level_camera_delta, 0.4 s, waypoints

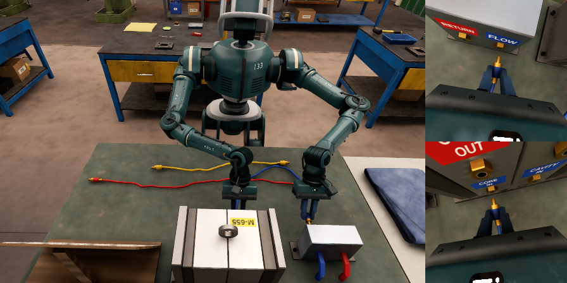R 98 730 435, -2 89 -46, -100 -1 3, 18. L 334 719 434, -2 90 -44, -100 -1 1, 18. Base. Camera 1639, 1 67 74, 100 -2 0

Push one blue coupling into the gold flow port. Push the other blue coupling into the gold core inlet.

R497502488499500500482 L502503486501499500482 B500500500
